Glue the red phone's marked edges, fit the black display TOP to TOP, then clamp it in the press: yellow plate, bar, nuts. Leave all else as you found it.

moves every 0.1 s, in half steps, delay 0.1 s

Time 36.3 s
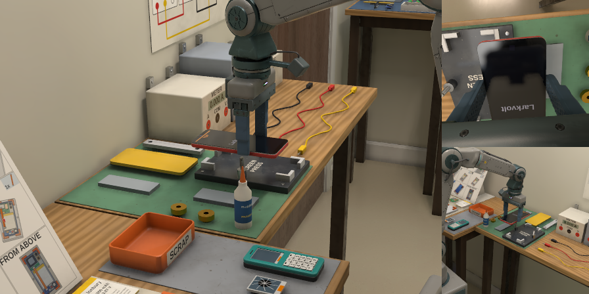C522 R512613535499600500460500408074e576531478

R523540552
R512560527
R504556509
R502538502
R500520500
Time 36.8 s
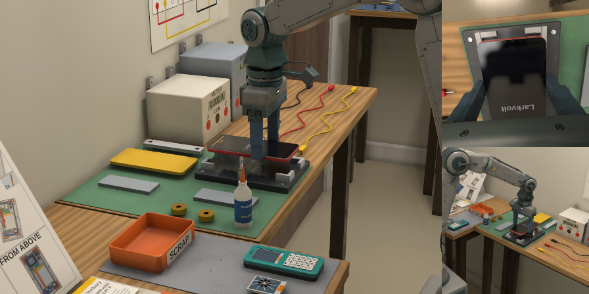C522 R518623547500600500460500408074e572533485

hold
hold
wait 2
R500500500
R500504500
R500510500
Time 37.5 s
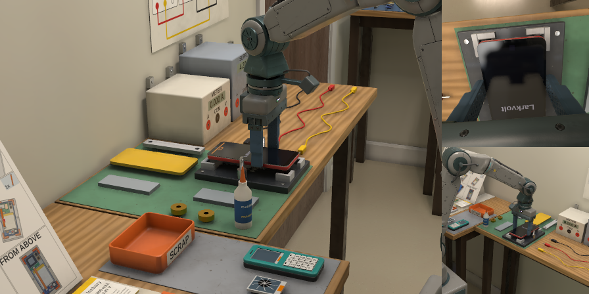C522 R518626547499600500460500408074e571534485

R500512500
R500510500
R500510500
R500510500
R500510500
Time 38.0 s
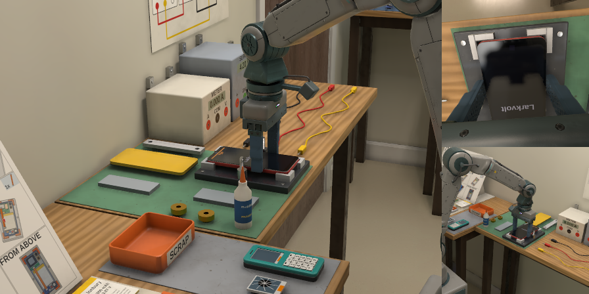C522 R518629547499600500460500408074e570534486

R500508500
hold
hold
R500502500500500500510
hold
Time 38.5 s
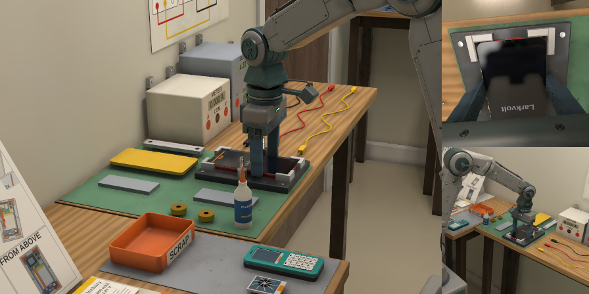C522 R518630547499600500460500408074e570534487

hold
hold
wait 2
R500482500
R500460500
R498430500
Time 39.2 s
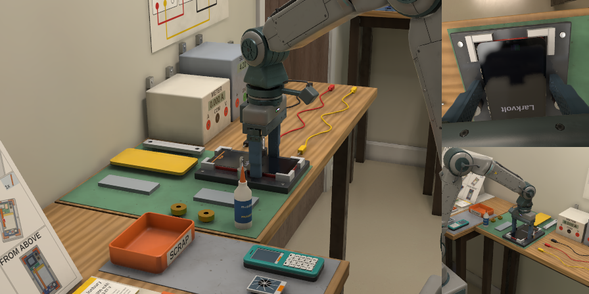C522 R518630547499600500460500408084e570534486

R491412502500500500503
R468426507
R440458513
R408500518
R390526522
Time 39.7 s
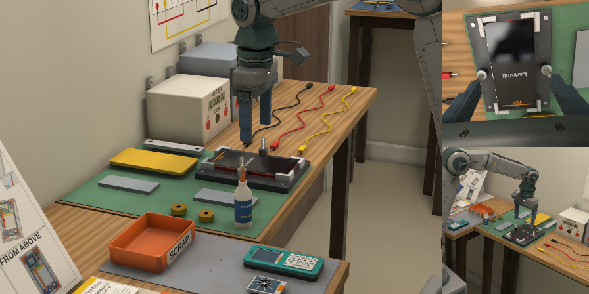C522 R511613549499600500460500408087e570534486

R382540524
R382540524
R384538523
R391536520
R418528516
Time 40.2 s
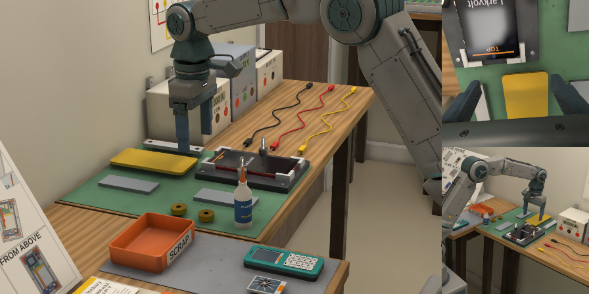C522 R482621554500600500460500408087e548548498

R448518511
R476508505
hold
hold
hold
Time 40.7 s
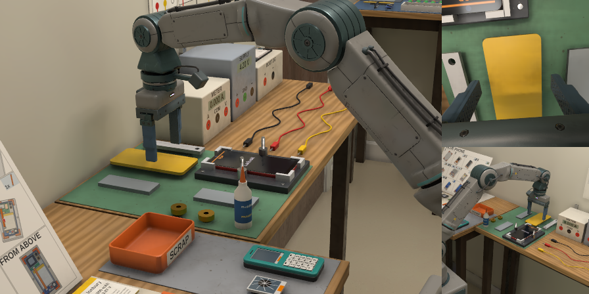C522 R469625557499600500460500408087e538557503

hold
R500504500
R500508500
R500516500
R500522500
R500524500
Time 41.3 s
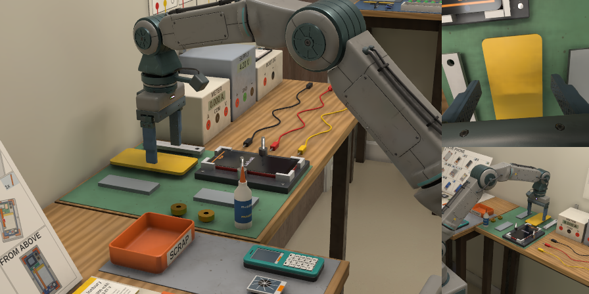C522 R469627557499600500460500408087e538557503

R500520500
R502514500
R500510500
R500504500
hold
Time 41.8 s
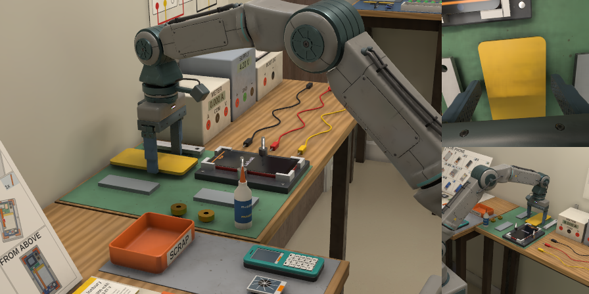C522 R469632557499600500460500408087e538558503

R500498500500500500460
R500500500500500500460
R500500500500500500460
R500500500500500500490
R500500500500500500490
R500500500500500500490
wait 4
R502484500
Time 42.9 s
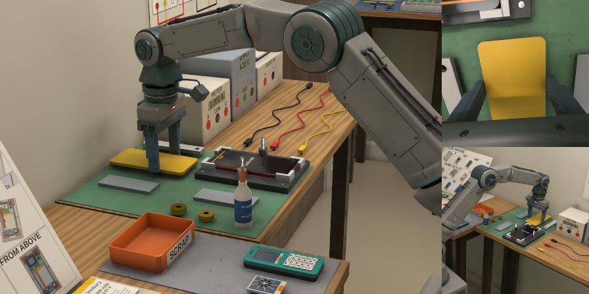C522 R469632557499600500460500408074e538558503

R509466498
R530446495
R558438489
R590444484
R612458479
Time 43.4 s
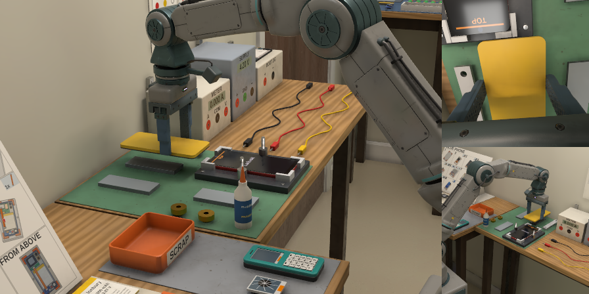C522 R477621555499600500460500408074e543552500

R625466475
R625468475
R618476476
R608490478
R580522483
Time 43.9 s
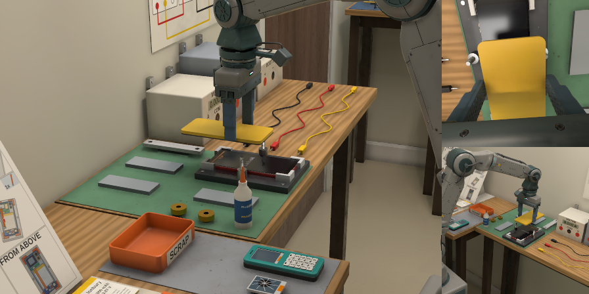C522 R508613549499600500460500408074e566536488

R549552491
R521562497
R506548499
R500526500
hold
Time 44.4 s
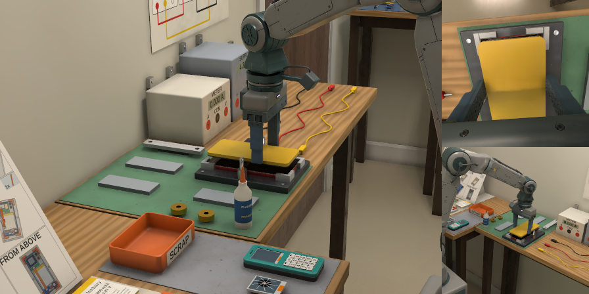C522 R518625548499600500460500408074e571534485

hold
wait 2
R500502500498500502500
R498506500
R500508502
R500510500
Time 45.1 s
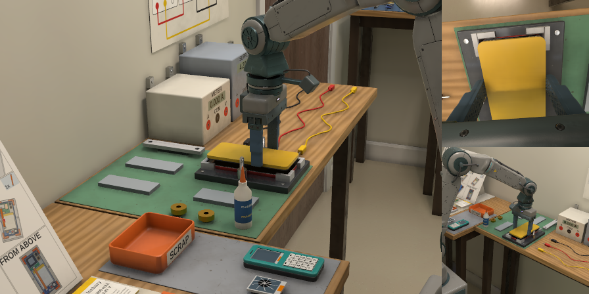C522 R517626548499600499460499408074e571534486

R500510500
R500508500
hold
hold
R500500500500500500500
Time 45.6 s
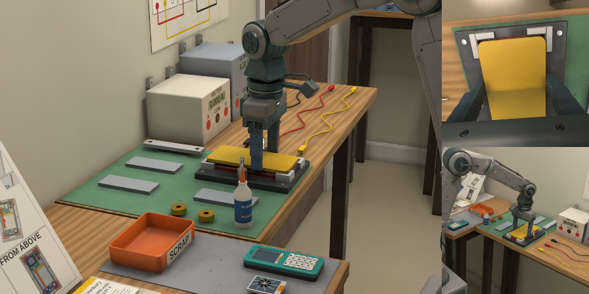C522 R517628548499600500460499409074e571534486

hold
hold
hold
R500500500500500500510
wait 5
R500488500498500500500
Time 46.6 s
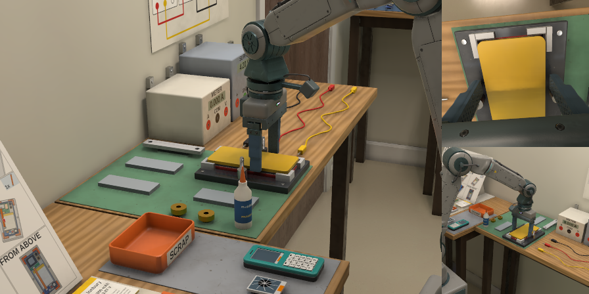C522 R517628548499600500460499409084e571534486

R495476503498500500460
R481464512500500498460
R464462524502500498460
R439476541505500497500
R422496554507500497500
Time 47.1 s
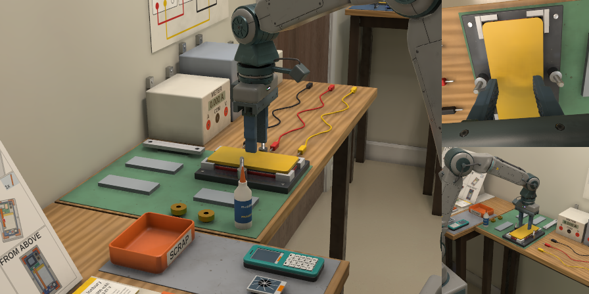C522 R512620551499600500460500409040e569535487

R408510561507500497500
R405512564507500497500
R403512566509500498500
R405514566509500498500
R410512561509500498500
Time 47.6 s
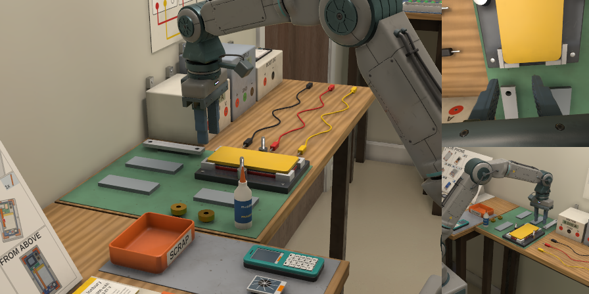C522 R488622567503600507460507409040e550547500

R417512557507500497500
R437508541506500499500
R461506528
R483500512
hold
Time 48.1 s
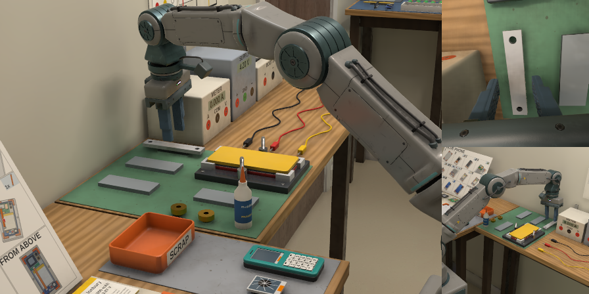C522 R472625578504599511460512409040e535566512

hold
hold
R500504500
R500508500
R500516500
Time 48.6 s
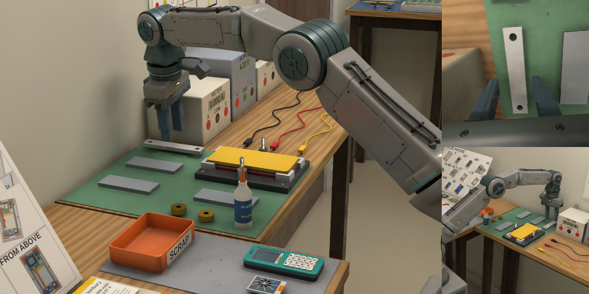C522 R472625578504599511460512409040e534567512

R500522500
R500524500
R500520500
R500514500
R500508500
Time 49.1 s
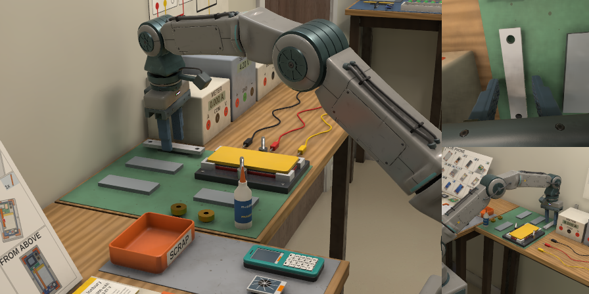C522 R472631578504599511460512409040e534567512

hold
hold
R502500500500498498460
hold
R500500500500500500500
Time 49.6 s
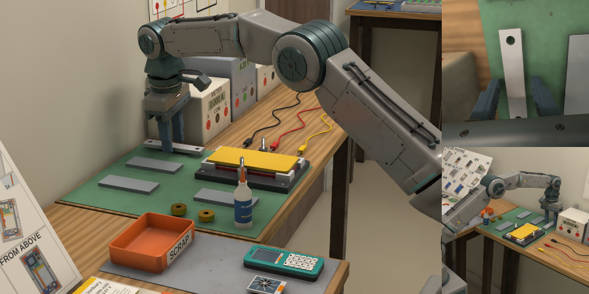C522 R472631578505599511461512409023e534568512

hold
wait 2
R500486500
R503470497500504500500
R520452486500520502500
R537446474500540502500
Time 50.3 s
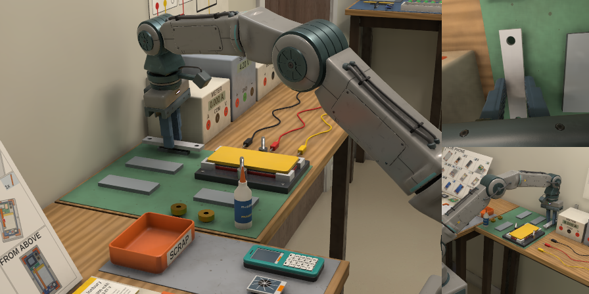C522 R472629578504599511459512409023e534567512

R561452459497566503500
R577466444495586503500
R589476436495598503500
R591478435496602501500
R591480435497604497500
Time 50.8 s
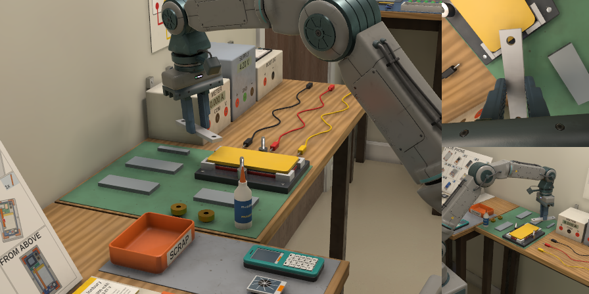C522 R488618567506600505414508449023e545551500

R589480436497602495500
R579490442499590494500
R566502454499574494500
R542514471499548496500
R520518486498524498500
